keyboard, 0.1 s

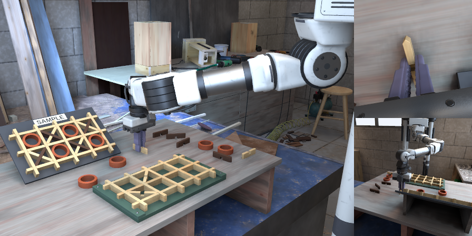R -126 500 1202, 0 100 1, -68 1 -73, 8. Base. Camera 515, 0 31 95, 100 -1 0

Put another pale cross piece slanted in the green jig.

> d5 r11 s5 q1 x8
